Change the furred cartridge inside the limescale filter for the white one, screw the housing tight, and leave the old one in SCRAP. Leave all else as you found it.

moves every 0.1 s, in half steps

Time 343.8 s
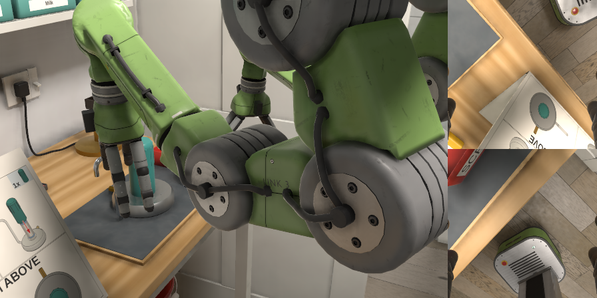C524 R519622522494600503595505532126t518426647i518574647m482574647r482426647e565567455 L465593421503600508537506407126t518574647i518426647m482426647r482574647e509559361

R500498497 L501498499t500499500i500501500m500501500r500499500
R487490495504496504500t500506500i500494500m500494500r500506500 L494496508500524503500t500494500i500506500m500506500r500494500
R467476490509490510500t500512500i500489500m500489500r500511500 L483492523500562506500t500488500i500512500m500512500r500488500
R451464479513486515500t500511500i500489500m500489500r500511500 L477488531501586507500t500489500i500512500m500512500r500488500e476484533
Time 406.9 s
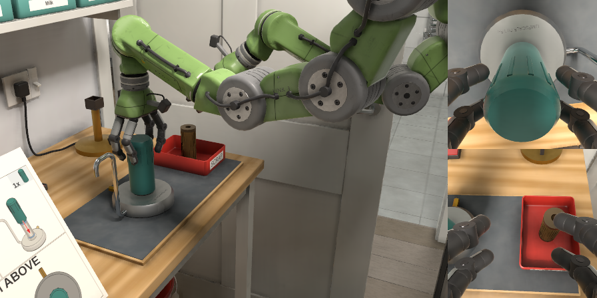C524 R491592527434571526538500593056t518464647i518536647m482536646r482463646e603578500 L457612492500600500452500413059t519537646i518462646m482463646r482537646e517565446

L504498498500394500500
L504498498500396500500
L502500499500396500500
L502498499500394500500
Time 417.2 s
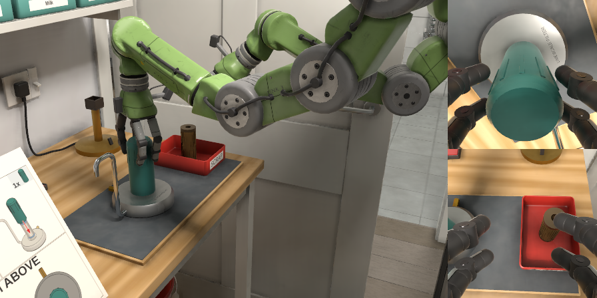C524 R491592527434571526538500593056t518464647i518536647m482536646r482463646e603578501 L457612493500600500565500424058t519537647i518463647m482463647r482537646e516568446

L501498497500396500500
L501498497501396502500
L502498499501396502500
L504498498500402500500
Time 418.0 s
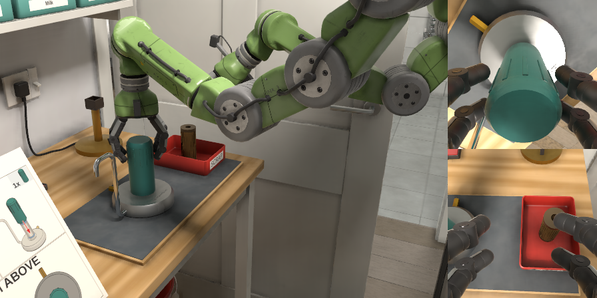C524 R491592527434571526538500593056t518464647i518536647m482536646r482463646e603578501 L457612493500600500598500520058t519537647i518463647m482463647r482537646e516570447

Lt500497500i500503500m500503500r500497500
L502498499500500500500t500495500i500505500m500505500r500495500
Lt500495500i500505500m500505500
Lt500495500i500505500m500505500r500495500
Lt500495500i500505500m500506500r500495500
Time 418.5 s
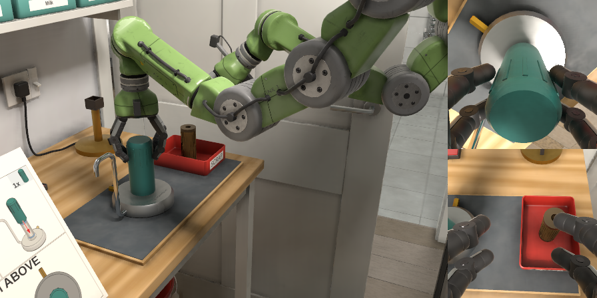C524 R491592527434571526538500593056t518464647i518536647m482536646r482463646e603578501 L457612493500600500598500520047t519531647i518468647m482469647r482532647e516570447

Lt500495500i500506500m500506500r500499500
Lt499500500i500506500m500501500r500501500
Lt500498499i500502499m500503499r500498499
Lt500485496i500518494m500520494r500479495
Lt500472490i500534485m500537485r500462486
L503498496500508500500t500465484i500544477m500546476r500453477
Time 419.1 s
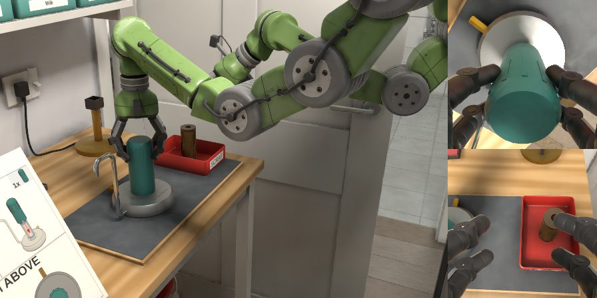C524 R491592528434571526538500593056t518464647i518536647m482536646r482463646e603578501 L457612493500600500598500519038t519527646i518473646m482471646r482530646e516570447

L503498496500544500500t499467485m500546476
L501498497500584500500t499469486
L501498497500604500500m500546476r500455478
L501498497502606499500
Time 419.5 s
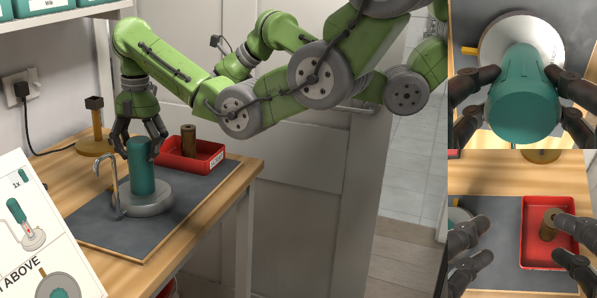C524 R492592528434571526538500593056t518464647i518536647m482536646r482463646e603578501 L458613493500600500591500459036t520526646i518474646m482472646r482529646e516570447

L500498496502606499500
L498498496500606500500
L499498498500606500500
L499498498500608500500
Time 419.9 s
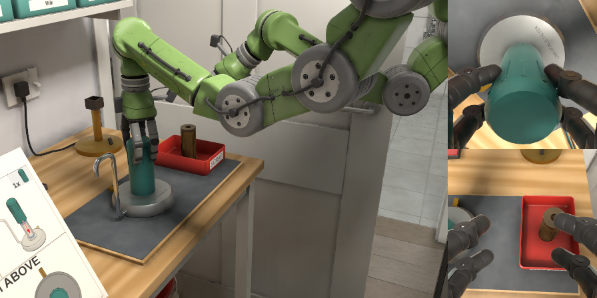C524 R492592528434571526538500593056t518464647i518536647m482536646r482463646e603578501 L458613493500600500534500406036t520526646i518474646m482472646r482529646e516568446

L498498496502608499500
L499500498502606499500
L497500499500606500500
L497500499500606500500
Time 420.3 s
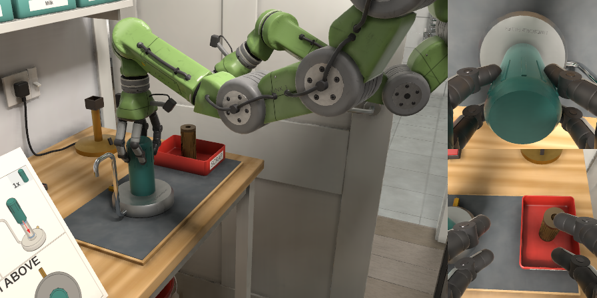C524 R492592527434571526538500593056t518464647i518536647m482536646r482463646e603578501 L458613492500600500455500411036t520526646i518474646m482472646r482529646e517567446

L497500499500606500500
L497500499500608500500
L498500501500608500500
L498500501500606500500
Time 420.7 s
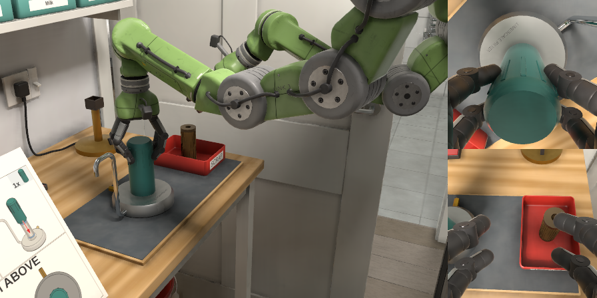C524 R492592527434571527538500593056t518464647i518536647m482536646r482463646e603578501 L458613492500600500405500470036t520526646i518474646m482472646r482529646e517564446

L498500501500606500500i501543478m501545477r501455478
L499500503500608500500
L501500502500608500500
L501500502500606500500
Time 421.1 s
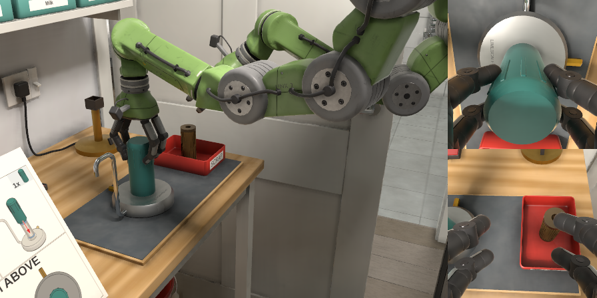C524 R491592527434571527538500593056t518464647i518536647m482536646r482463646e603578501 L457613492500600500412500548036t520525646i518474646m482472646r482529646e517562445

L501502502500606500500
L501502502500606500500
L503502501500606500500
L503502501500608500500
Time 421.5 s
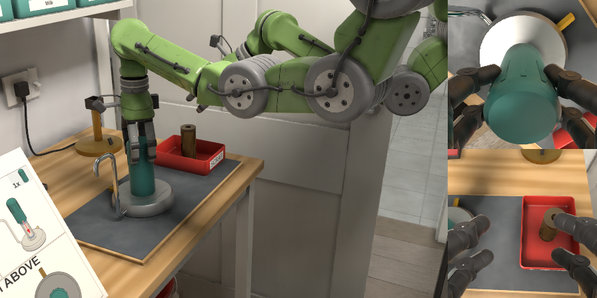C524 R491592527434571527538500593056t518464647i518536647m482536646r482463646e603578501 L457613492500600500474500596036t520525646i518474646m482472646r482529646e518559445

L503502501500608500500i501543478m501545477r501455478
L503502501500608500500i501543478m501545477r501455478
L503502501500606500500i501543478m501545477r501455478
L504502498500606500500i501543478m501545477r501455478
